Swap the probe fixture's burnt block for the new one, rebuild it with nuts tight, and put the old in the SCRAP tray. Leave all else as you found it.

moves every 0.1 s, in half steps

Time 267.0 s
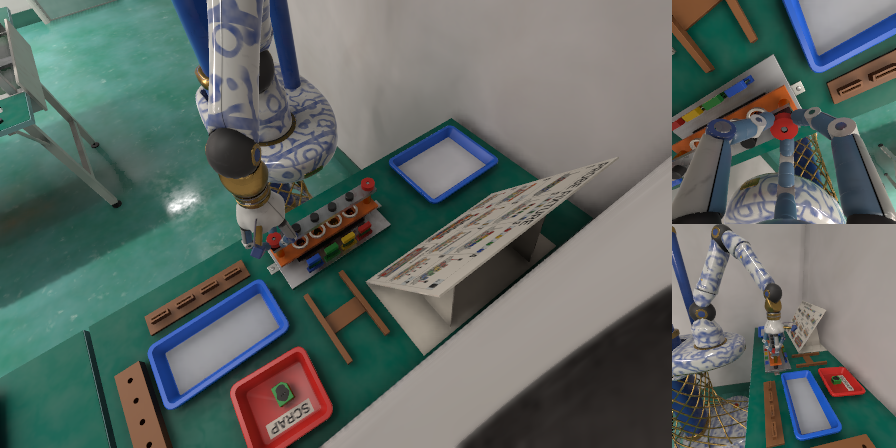C558 R460640328500600500413500550024t500480646i519505646m485514646e471525390

R500498500501612502500t500514494i479498491m512483491
R501498502501604502500t500515493i477501490m512478489
R499496502500564500500t500516492i473501488m513475487
R499496502500524500500i473503488m512473487
R500500500500492500500i472505488m511471487
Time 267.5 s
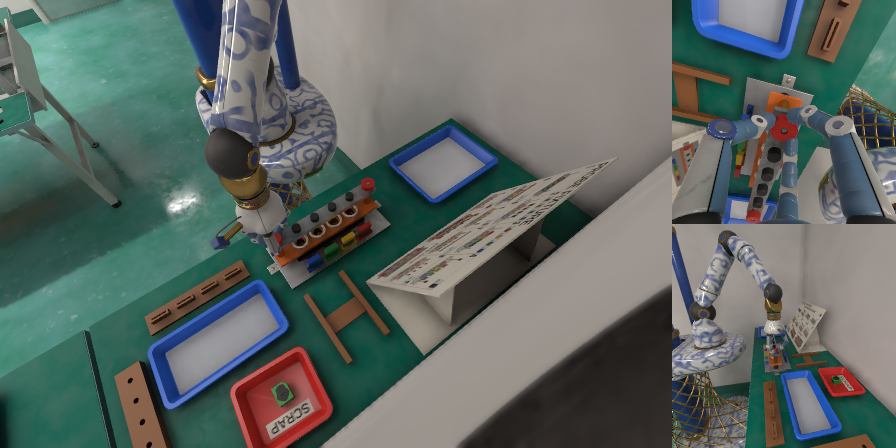C558 R460640328500600500466500594024t500481646i519501645m488517645e477528390

Ri472506488m510470486
hold
Rt501516492i472507488m511469486
hold
Rt501511495i482500492m512482491
R501498502t500503499i495501499m502495499
R501496502t500499500i501500500m499500500
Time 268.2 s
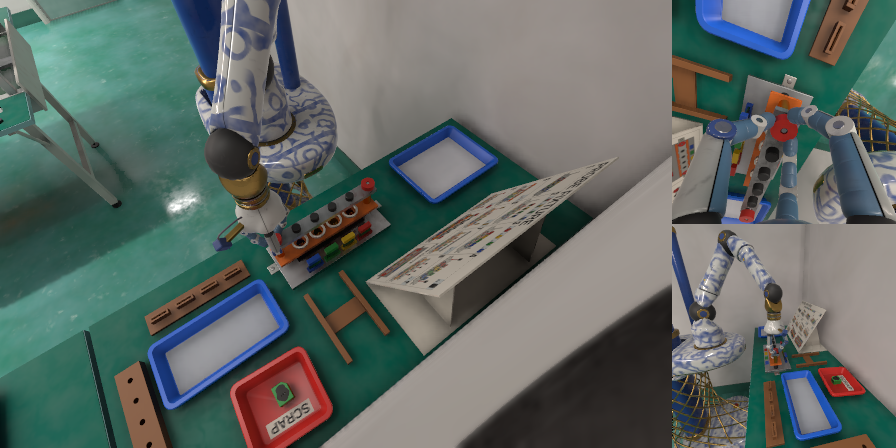C558 R460640328500600500460500592025t500480646i520502645m487517646e477527390

Rt500499500i501501500m498500500
R500492500t500498500i500502500m497500500
R500480500t500498500i500503500m497501500
R499464502t500493500i505507500m492502500
R499444504500496500500t500487500i511513500m487502500
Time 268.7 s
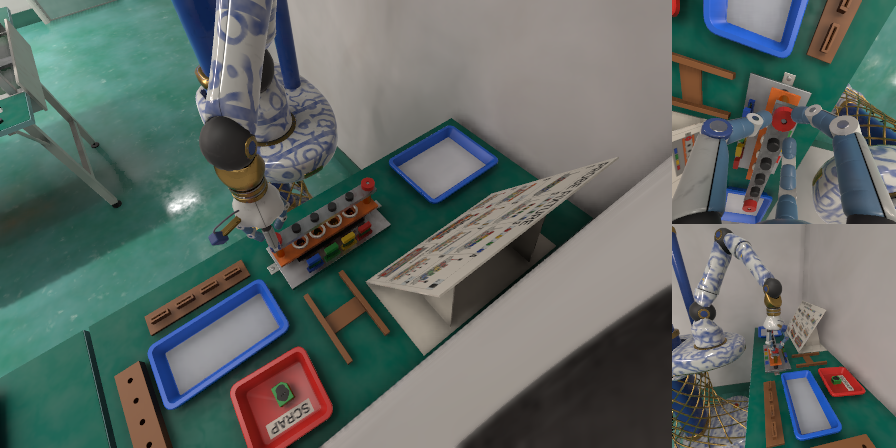C558 R460634328500600500461500592036t500474646i524507646m481518646e475526393

R500432506500490500500t500483501i514514501m483504501
R499432516502482501500t500486501i512512501m485504501
R497440524502474501500t500492500m490503500
R497452526500470500500m495501500
R497466526500470500500i501502500
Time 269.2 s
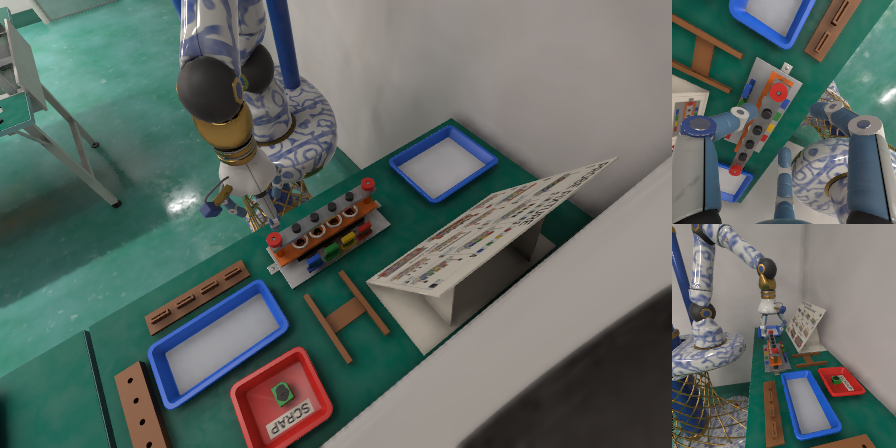C558 R460618333501600499442501582069t500458646i537520647m464522646e461519405

R499474527502470501500t500499500
R499478527501470502500
R497480524501472502500
R498484522502476501500
R499488516500482500500
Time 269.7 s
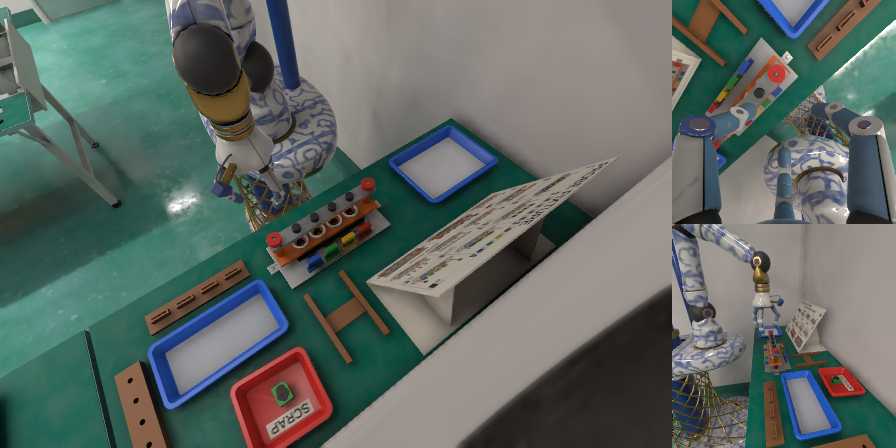C558 R459613340500600500424500565069t500457647i537521647m463522646e443516411

R499492510500490500500
hold
R500498500502498501500
hold
hold
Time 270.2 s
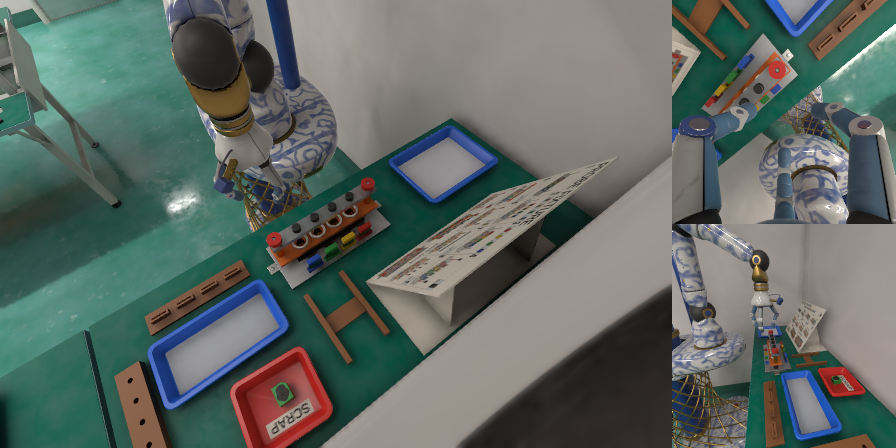C558 R459612341500600500422500562069t500457647i537521647m463522646e440516412

hold
hold
hold
hold
hold
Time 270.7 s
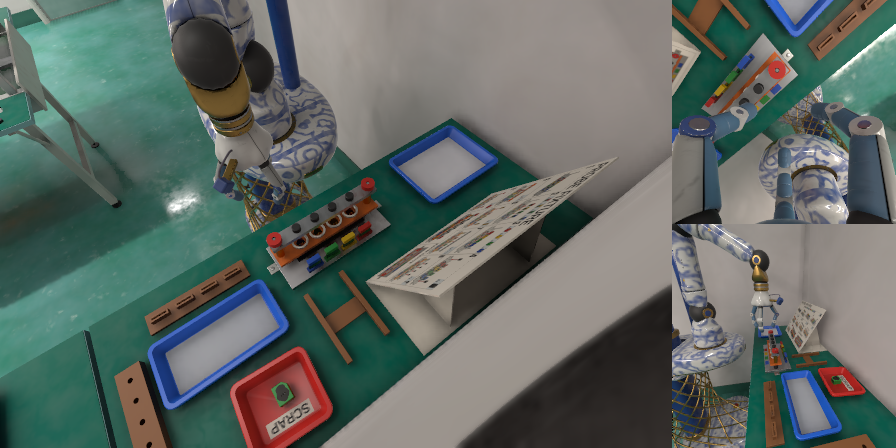C558 R459612341500600500422500562069t500457647i537521647m463522646e440516412

hold
hold
hold
hold
hold
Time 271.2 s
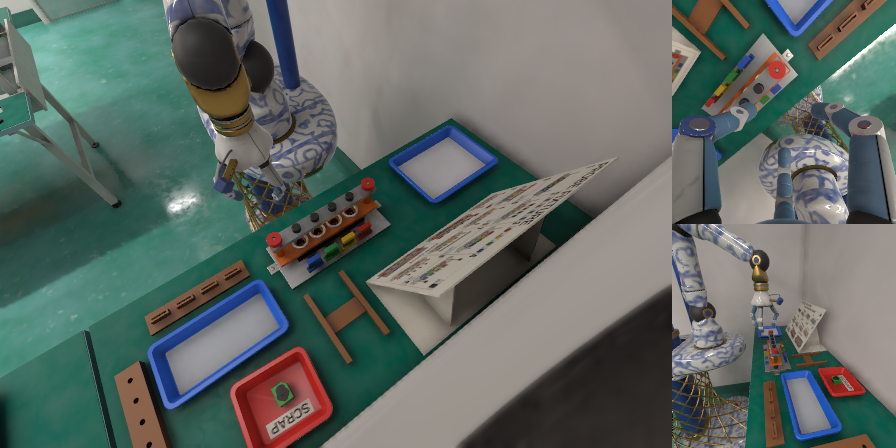C558 R459612340500600500422500562069t500457647i537521647m463522646e440516412

done
